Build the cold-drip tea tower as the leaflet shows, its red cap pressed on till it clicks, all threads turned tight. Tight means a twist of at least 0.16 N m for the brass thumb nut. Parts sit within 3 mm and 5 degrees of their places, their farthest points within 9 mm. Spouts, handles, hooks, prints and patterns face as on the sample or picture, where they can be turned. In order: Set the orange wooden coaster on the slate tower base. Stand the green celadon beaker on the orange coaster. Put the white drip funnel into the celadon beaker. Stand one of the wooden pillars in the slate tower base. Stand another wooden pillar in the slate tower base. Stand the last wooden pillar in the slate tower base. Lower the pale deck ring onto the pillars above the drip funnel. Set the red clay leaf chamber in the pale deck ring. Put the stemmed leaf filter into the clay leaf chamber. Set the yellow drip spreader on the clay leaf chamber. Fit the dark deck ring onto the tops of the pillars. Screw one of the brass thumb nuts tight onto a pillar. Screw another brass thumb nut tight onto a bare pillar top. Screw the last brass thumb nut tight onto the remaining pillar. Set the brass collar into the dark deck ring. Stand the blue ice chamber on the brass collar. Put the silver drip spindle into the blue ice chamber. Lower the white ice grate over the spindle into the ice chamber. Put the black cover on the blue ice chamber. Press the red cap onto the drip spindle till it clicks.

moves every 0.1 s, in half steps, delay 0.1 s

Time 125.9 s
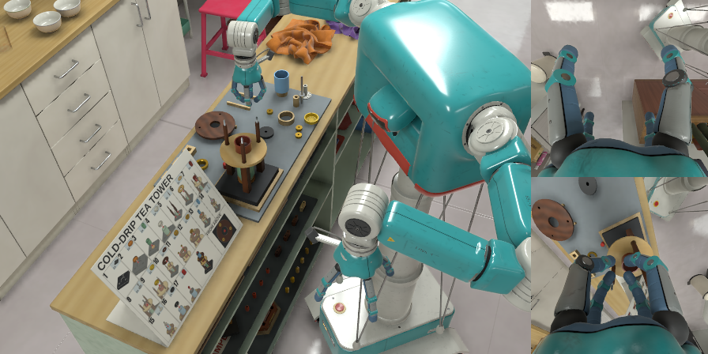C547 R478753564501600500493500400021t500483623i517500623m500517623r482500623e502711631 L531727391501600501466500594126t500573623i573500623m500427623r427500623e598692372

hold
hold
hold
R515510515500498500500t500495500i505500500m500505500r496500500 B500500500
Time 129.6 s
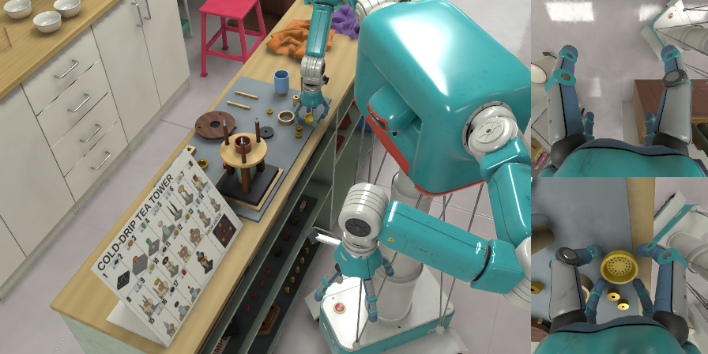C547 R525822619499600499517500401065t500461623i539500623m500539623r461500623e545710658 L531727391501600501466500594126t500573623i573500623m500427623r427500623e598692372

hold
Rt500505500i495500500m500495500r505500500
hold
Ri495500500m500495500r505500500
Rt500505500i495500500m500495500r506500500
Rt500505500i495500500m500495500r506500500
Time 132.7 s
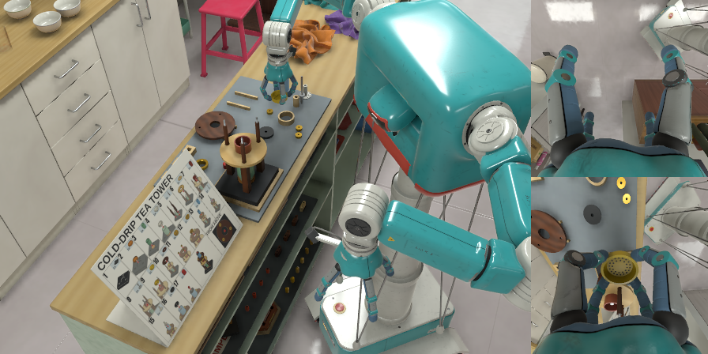C547 R497766581499600499525500403044t500471623i529500623m500529623r471500623e523707649 L531727392501600501466500594126t500573623i573500623m500427623r427500623e598692372

R441452420500494500500
R443452421500494500500e420508418
R439460419500494500500e426486420
R437474418499494502500e433474419
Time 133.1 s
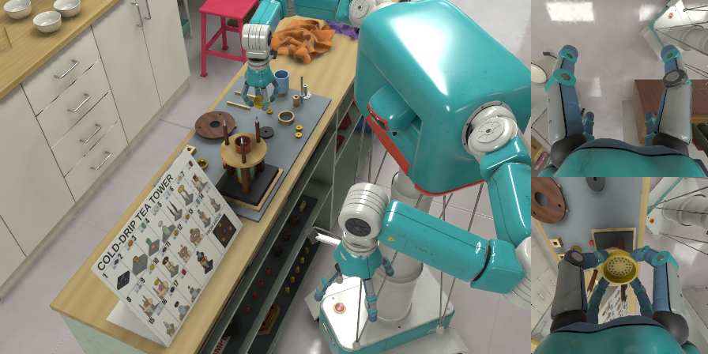C547 R484756564500600499530499405044t500471623i529500623m500529623r471500623e505715633 L531727391501600500466500594126t500573623i573500623m500427623r427500623e598692372

R447508427499494502500e451496427
R460550446
R477574468
R492568488
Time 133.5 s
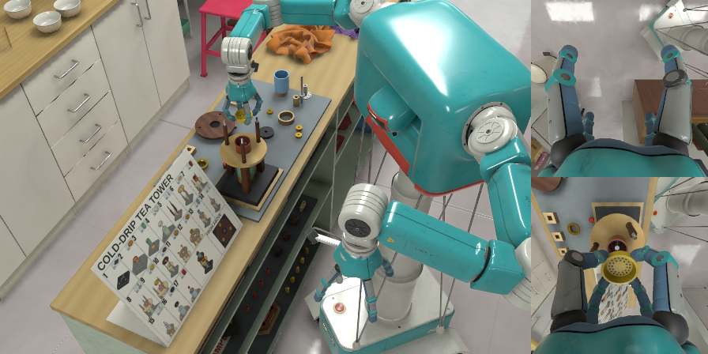C547 R472758549500600499533500406044t500471623i529500623m500529623r471500623e494715618 L531727391501600501466500594126t500573623i573500623m500427623r427500623e598692372

R501544498
hold
R502500501
hold
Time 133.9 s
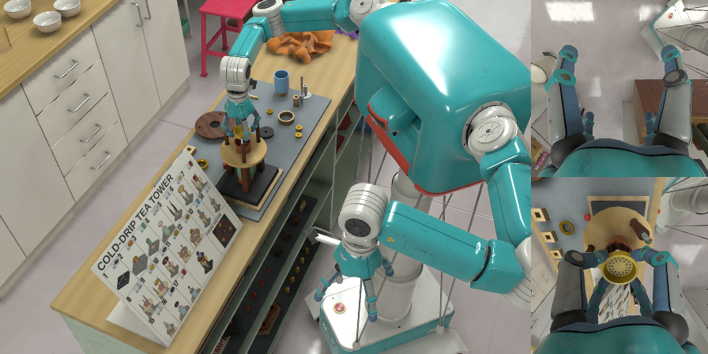C547 R471768547499600499533499406044t500471623i529500623m500529623r471500623e495720616 L531727391501600501466500594126t500573623i573500623m500427623r427500623e598692372

hold
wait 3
R499510502503498499500
R498522504
R499528502
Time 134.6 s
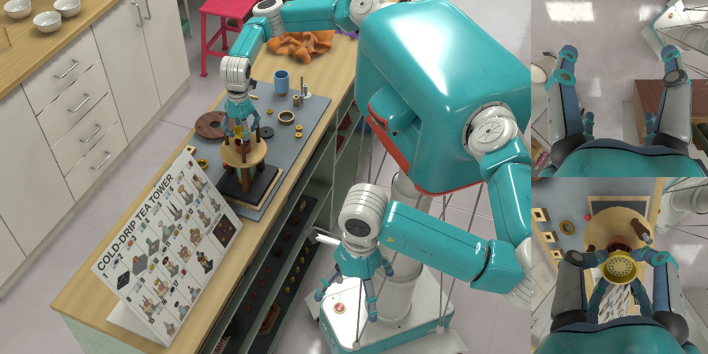C547 R470769548499600500534500406044t500471623i529500623m500529623r471500623e495721616 L531727391501600501466500594126t500573623i573500623m500427623r427500623e598692372

R501526503
R502524501
R502518501
R502508501
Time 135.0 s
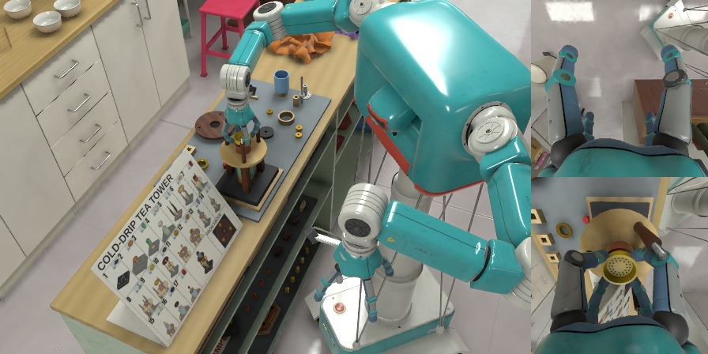C547 R470775548500600500534500406044t500471623i529500623m500529623r471500623e496723616 L531727391501600501466500594126t500573623i573500623m500427623r427500623e598692372

R502502501
hold
hold
Rt500508497i487500496m500488496r513500496
Rt500499500i499500500m500499500r501500500
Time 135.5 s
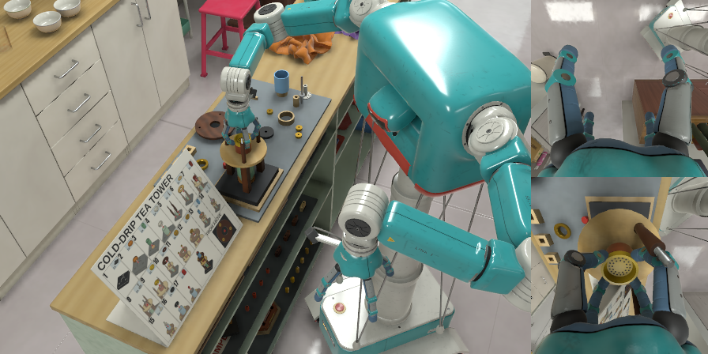C547 R470777548500600500534500406045t500471623i529500623m500529623r471500623e496724615 L531727391501600501466500594126t500573623i573500623m500427623r427500623e598692372

R502498501t500499500i501500500m500501500r499500500
Rt500498500i503500500m500503500r498500500
Rt500497500i503500500m500503500r497500500
Rt500494500i505500500m500505500r494500500
Ri505500500m500505500r494500500
hold
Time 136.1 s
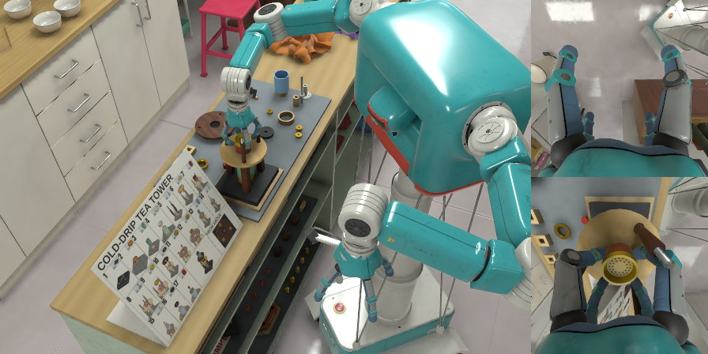C547 R470777548500600500534500406055t500465623i534500623m500534623r466500623e496724616 L531727391501600501466500594126t500573623i573500623m500427623r427500623e598692372

hold
hold
R500488500
R500474500
R502454501
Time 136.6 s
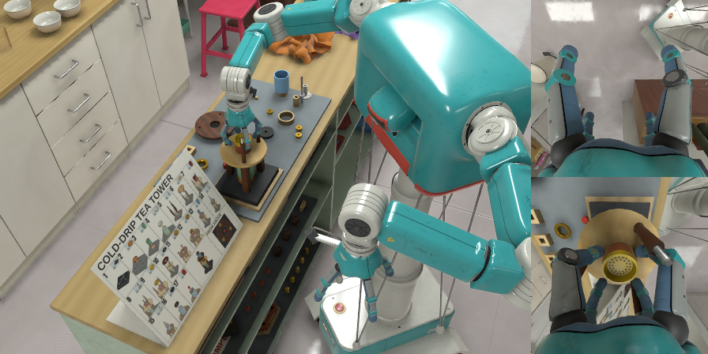C547 R470776548500600500534500406060t500463623i537500623m500537623r463500623e496724615 L531727391501600501466500594126t500573623i573500623m500427623r427500623e598692372

R502438501
R502438501
R502450501
R502468501501498498500
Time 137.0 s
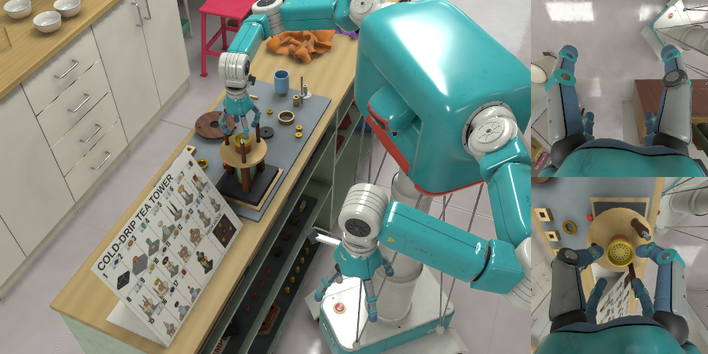C547 R470763548500600500534500406060t500463623i537500623m500537623r463500623e494718616 L531727391501600501466500594126t500573623i573500623m500427623r427500623e598692372

R500484500
hold
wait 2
Rt500494502i508500501m500505502r492500501
Rt500483503i525500501m500517503r475500501
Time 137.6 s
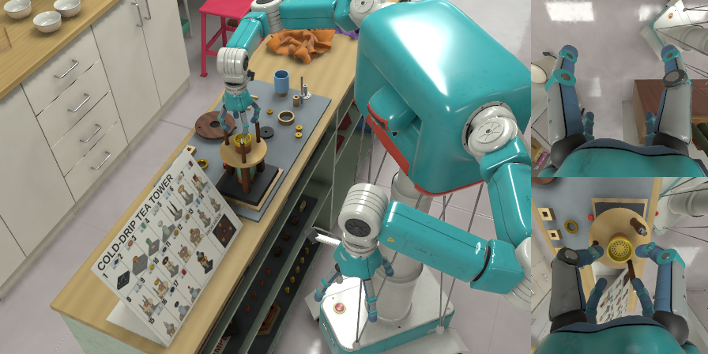C547 R470761548500600500535500406060t500463623i537500623m500537623r463500623e494717616 L531727391501600501466500594126t500573623i573500623m500427623r427500623e598692372

Rt500474502i541500497m500528502r459500497
Rt500471499i549500486m500530499r451500486
Rm500522497
Rt500489497i517500491m500511497r480500488
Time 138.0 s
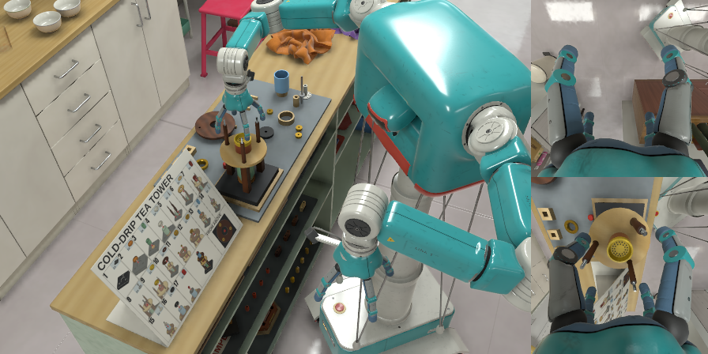C547 R470762548500600500535500406110t500438626i574500622m500561626r426500622e494717616 L531727391501600501466500594126t500573623i573500623m500427623r427500623e598692372

Ri509500494r491500493
Ri505500496r495500496
R503496503t500504500m500497500
R504488515500506500500t500514500i502500498m500488500
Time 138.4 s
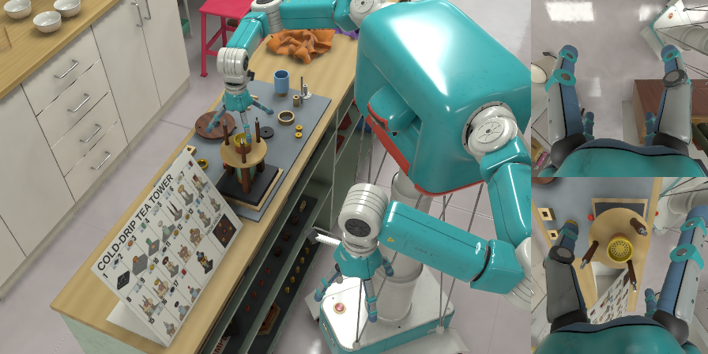C547 R470762548500600500535500406126t500428623i594500610m500572623r405500610e494717616 L531727391501600501466500594126t500573623i573500623m500427623r427500623e598692372

R507484534500512500500m500488500
R510502563500522500500t500510500m500489500
R514524589500530500500t500506500m500490500
R509536600500536500500t500504500m500489500
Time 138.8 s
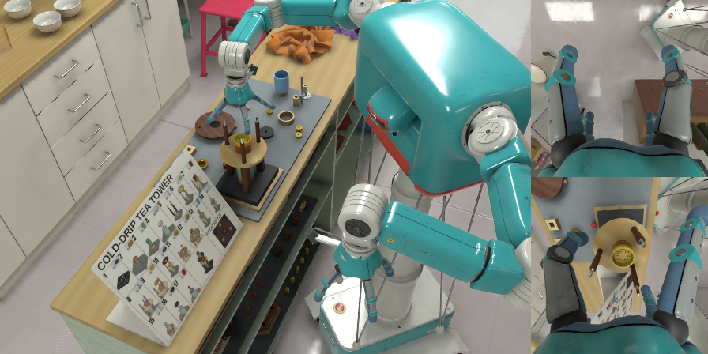C547 R471761555500600500526500404105t500441623i594500610m500560624r404500608e497715622 L531727391501600501466500594126t500573623i573500623m500427623r427500623e598692372

R501540603500538500500t500504500m500489500
R487540601501540503500t500505500m500489500
R473540597501540503500t500507500m500489500
R462540594500540500500t500508500m500495500
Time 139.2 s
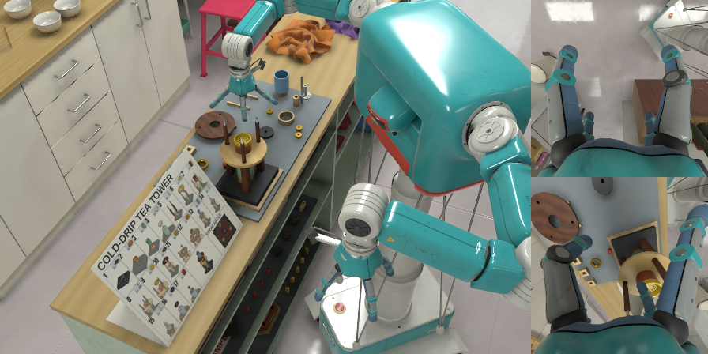C547 R471769576500600500499500400088t500447623i594500610m500548624r404500608e509713638 L531727391501600501466500594126t500573623i573500623m500427623r427500623e598692372

R456542592500540500500t500508500m500495500
R454540591499538502500t500508500m500496500
R454540591501538503500t500507500
R454544591502538501500t500502499m500491498r501500501
